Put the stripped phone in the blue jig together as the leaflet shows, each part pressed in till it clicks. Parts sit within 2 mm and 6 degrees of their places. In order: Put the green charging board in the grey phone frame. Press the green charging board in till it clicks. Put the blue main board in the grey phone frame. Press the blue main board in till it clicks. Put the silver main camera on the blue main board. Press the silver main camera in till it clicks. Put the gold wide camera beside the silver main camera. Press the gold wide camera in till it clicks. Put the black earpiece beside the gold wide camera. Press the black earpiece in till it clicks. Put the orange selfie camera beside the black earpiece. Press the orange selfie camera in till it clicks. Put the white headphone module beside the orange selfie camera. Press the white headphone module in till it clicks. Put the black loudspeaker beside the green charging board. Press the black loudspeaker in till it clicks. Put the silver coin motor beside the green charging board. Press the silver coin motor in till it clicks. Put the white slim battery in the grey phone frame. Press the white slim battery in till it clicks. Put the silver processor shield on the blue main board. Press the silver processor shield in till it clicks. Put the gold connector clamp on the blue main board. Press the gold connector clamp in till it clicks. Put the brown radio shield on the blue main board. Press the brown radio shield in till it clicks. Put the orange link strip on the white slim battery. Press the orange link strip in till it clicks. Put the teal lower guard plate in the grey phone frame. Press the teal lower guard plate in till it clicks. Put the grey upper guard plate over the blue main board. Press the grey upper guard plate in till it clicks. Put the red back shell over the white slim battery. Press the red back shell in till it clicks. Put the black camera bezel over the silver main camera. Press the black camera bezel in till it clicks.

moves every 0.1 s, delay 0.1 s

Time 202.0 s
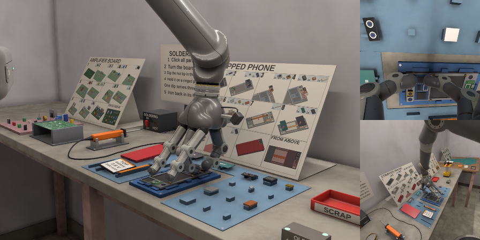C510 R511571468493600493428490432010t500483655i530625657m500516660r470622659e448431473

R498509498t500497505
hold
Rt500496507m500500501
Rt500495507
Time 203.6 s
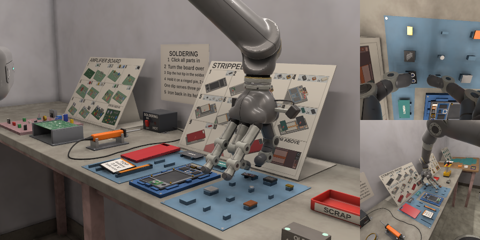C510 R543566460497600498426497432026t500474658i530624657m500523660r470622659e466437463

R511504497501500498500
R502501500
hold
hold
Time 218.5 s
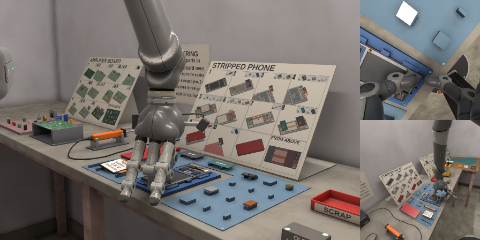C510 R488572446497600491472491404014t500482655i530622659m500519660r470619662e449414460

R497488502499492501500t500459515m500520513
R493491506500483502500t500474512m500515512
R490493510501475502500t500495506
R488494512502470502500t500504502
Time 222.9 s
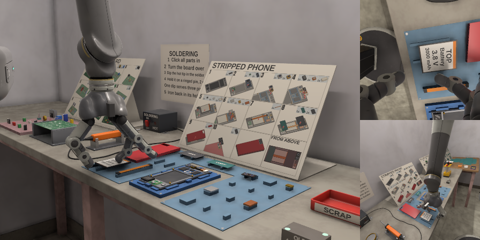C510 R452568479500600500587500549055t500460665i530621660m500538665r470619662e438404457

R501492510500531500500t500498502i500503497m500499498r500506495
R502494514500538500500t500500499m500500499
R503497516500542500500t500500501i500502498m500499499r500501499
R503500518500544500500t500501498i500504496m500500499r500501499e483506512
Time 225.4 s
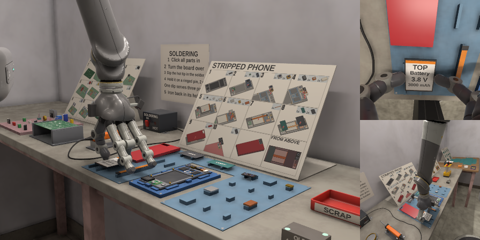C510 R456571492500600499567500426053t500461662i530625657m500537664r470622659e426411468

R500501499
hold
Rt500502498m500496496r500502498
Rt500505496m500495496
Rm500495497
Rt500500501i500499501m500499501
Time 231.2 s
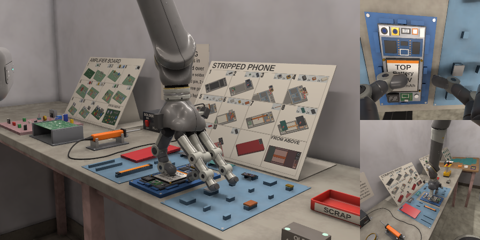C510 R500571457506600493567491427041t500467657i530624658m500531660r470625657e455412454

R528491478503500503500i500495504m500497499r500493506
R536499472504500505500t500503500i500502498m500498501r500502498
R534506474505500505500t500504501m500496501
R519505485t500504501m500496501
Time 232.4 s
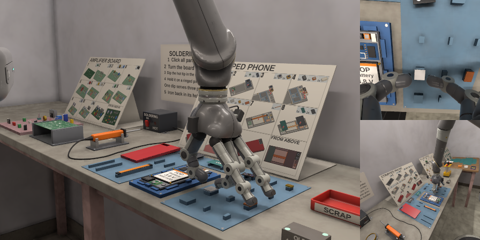C510 R516571444500600500568500427025t500473657i530623658m500522659r470624658e470414440

R500503500t500503500i500503498r500504496
Rt500501500i500500501m500498500r500502498
Rt500501500i500497503r500499500
Rt500501500i500500499m500499500r500503497
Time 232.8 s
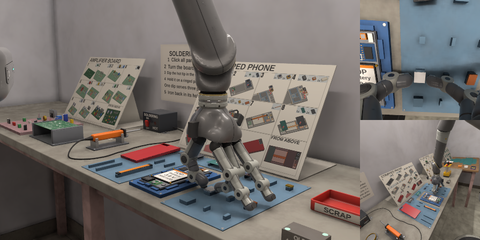C510 R516573444500600500568500427023t500475658i530624658m500521659r470622660e471415440

Ri500499500m500499500r500502498
Rt500505500i500504496m500496501r500506495
Rt500505500
Rt500505500m500495500
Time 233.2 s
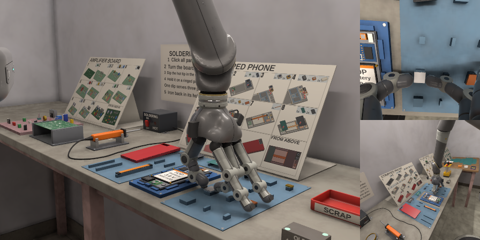C510 R516573444500600500568500427020t500476658i530618663m500519660r470619662e471415440

Rt500504500m500495500
Rt500500499i500504496m500498499
Ri500502498r500498501
Ri500501499m500498498r500497503
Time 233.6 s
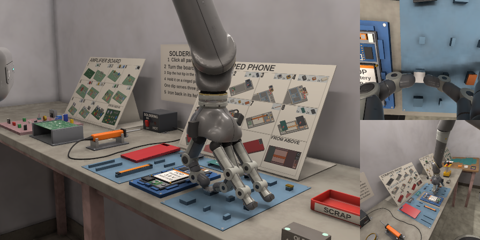C510 R516573444500600500568500427014t500479659i530621661m500516661r470624658e471415440

Ri500501499
Ri500501499r500494504
Rr500497503
Rr500497502
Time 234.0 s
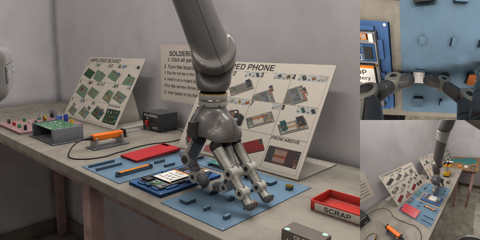C510 R516573444500600500568500427014t500478658i530618663m500516660r470620661e471415440

R500499500r500497502
R500495500i500503498r500499500
R499492502
R495490511
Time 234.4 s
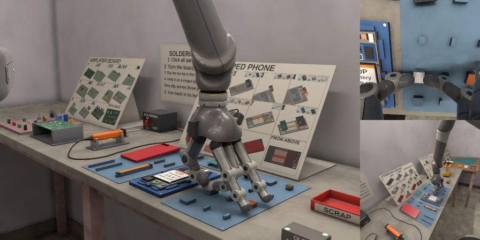C510 R516572444500600500568500427014t500478658i530617664m500516660r470612667e471415440

R489491522
R484493534
R481495542
R480498546
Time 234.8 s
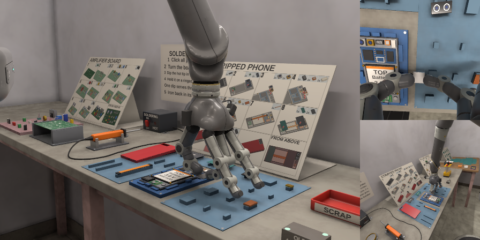C510 R513568451500600500568500427014t500478658i530619662m500516660r470613667e465412445

R480502545
R483505537
R487507527
R494505514
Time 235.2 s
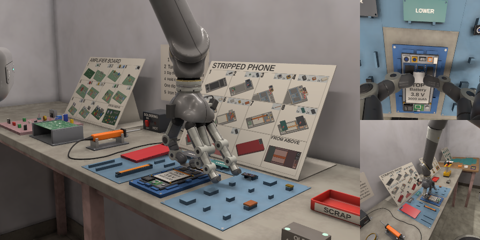C510 R503568473500600499568500427014t500478658i530619662m500516660r470613667e456414456

R498502504501501500500
hold
hold
R501502499
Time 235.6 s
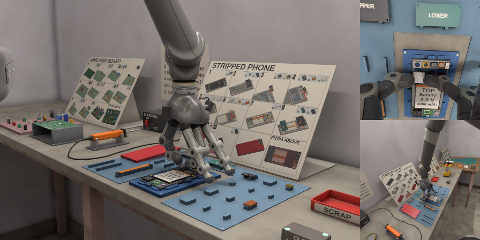C510 R502570476500600500568500426014t500478658i530619662m500516660r470613667e455416458

R501503499
R501503499
Rm500499500r500505496
Rr500502499
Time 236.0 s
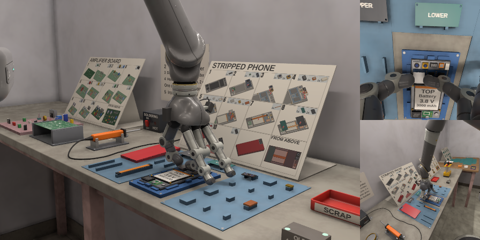C510 R502571476500600500568500426014t500478658i530619662m500516660r470613667e455416458

Rt500499500m500501500r500501500
Rt500497500m500502500
Rt500496500m500503500
Rt500499500i500502498m500504500r500505496
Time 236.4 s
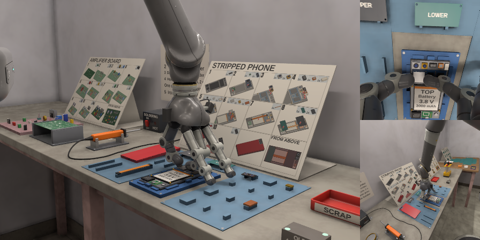C510 R502571476500600500568500426016t500477658i530619662m500517660r470614666e455416458

Ri500504497r500507494
Ri500504496r500506495
Ri500504497m500501500r500505496
R500496500r500505496
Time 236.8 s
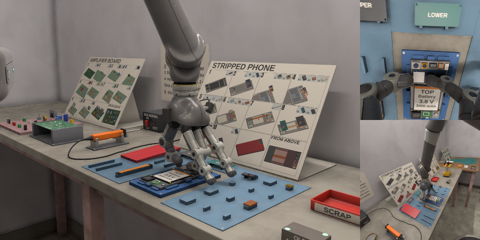C510 R502571476500600500568500426021t500476658i530622660m500520660r470615665e455416458

R501492499499501499500r500505496
R507494492495501496500r500505496
R511499487493500494500r500505496
R508505491495500495500r500505496
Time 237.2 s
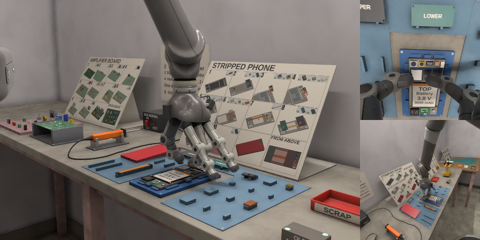C510 R503569474503600497567496426021t500476658i530625657m500521660r470620661e452416460

R503509496
R501511499
R500512499
R501511499t500499503r500502498
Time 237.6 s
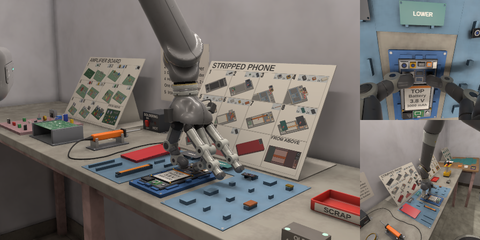C510 R505571472507600493567490426020t500477656i530625657m500521660r470623658e451418463

R502509498t500498505
hold
Rt500497507r500503497
R502507498t500500506m500498500r500502498
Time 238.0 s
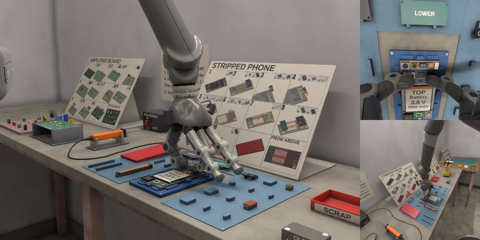C510 R505572472506600494567491426019t500479654i530625657m500521660r470623659e452419462

R502498498t500497504i500498501m500498499r500501499
R504489497498501499500t500498503i500497503m500498499r500499500
R511486495499509499500t500499500i500495504m500497499r500499501
R521487491501519499500t500501500i500494505
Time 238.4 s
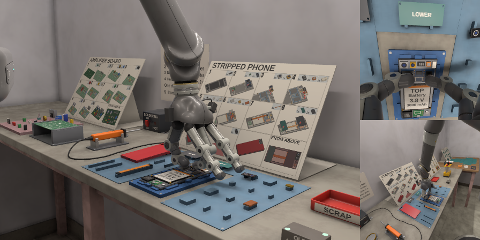C510 R506569472507600493566490426018t500477658i530623658m500519660r470621661e450417462

R532491486503528500500t500502500i500502498m500500501r500506495
R541494482504535500500t500502500i500506495m500499500r500504496
R548495480504540499500m500501501r500504496
R552497478504543499500r500503497
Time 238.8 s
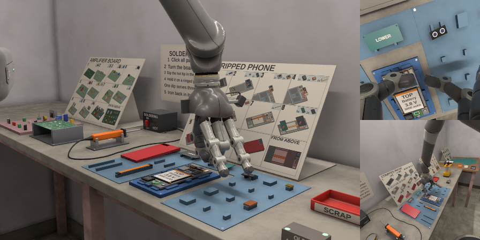C510 R519565466504600494531493405015t500479658i530619662m500517660r470622659e455419461

R553499478504544500500i500503497r500503497
R553501478504543501500
R549504479503540501500
R544507481502536500500i500503497r500503497
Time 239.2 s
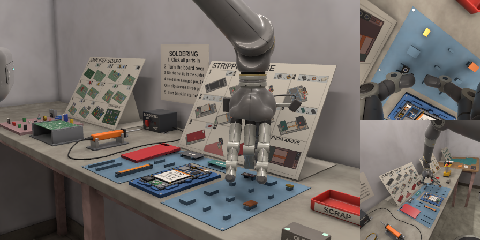C510 R542564456501600498464498407015t500479658i530622659m500518660r470620661e467431459

R534510486502526500500i500504496r500503497
R524511490502517500500
R512507494501508499500r500503497
Rr500503497
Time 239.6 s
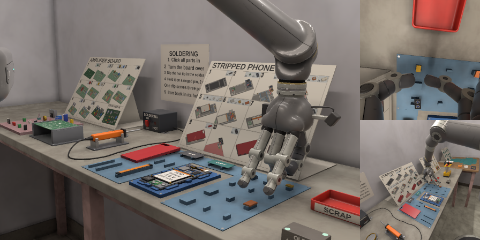C510 R558568449498600500429499430015t500479658i530622660m500518660r470618663e477444456

R499500500i500505496r500503497
Rr500504496
R500501500i500502498m500499500r500509492
R500505500500501500500t500501499i500498501m500498499r500507494
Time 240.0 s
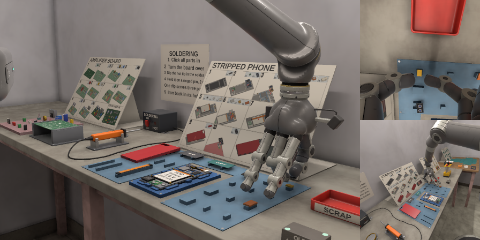C510 R559569449500600500428500431015t500479658i530624657m500518660r470615665e477444456

R500509500500502500500t500502500i500499500m500499500r500509493
R500509500i500498502m500498499r500505496
R500506500t500501500i500497503r500502498
Ri500501499m500500501r500502498
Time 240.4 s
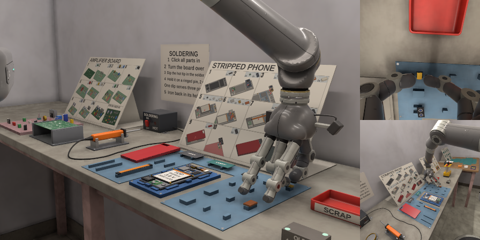C510 R559572449499600500426500432013t500480658i530623658m500517660r470622659e478447456

Rt500501500r500502498
R500500501t500504500m500497500
Rt500505500m500495500
Rm500495500
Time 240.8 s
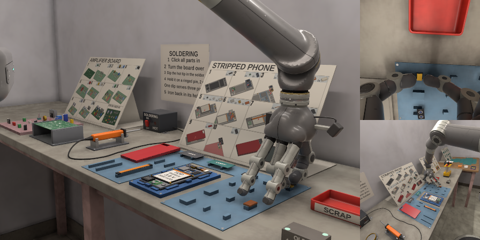C510 R559573449500600500426500432011t500481658i530624657m500516660r470624657e478447456

Rt500504500m500495500
Rt500504500m500495500
Rt500499500m500499499
Rt500500499i500498502m500498498r500497503
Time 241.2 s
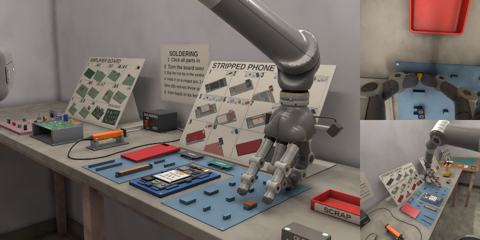C510 R559573449500600500426500432003t500485658i530624657m500511661r470625657e478447456

Ri500497503r500495505
Rt500502499i500497503m500497499
Ri500495504r500497502
Ri500494505
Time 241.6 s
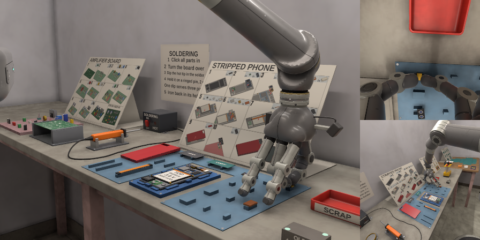C510 R559573449500600500426500432003t500485658i530622659m500511660r470621661e478447456

Rr500499501
R500496500r500497503
R498491500
R487488505i500499501r500500499
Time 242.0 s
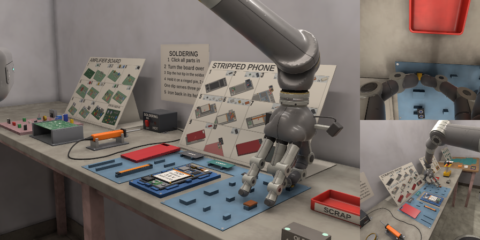C510 R559572449500600500426500432003t500485658i530617664m500511661r470619662e478447456

R473488512499500501500
R458489520
R448491524498500501500
R441495526498500502500
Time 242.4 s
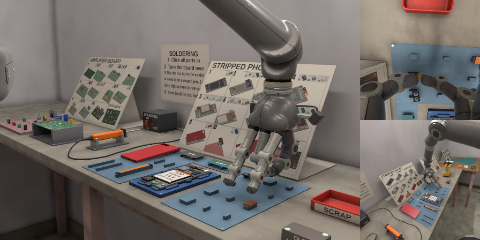C510 R548567454499600500426500432003t500485658i530616664m500511661r470615666e470438461

R438498527498500502500
R440501527498500502500
R445504525
R456509520499500502500
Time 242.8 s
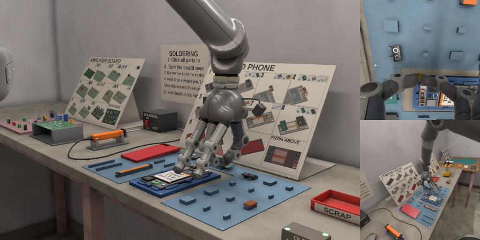C510 R521566466498600498426497432003t500485658i530616664m500511661r470614666e451429470

R468512514
R483508507
R495503502
hold
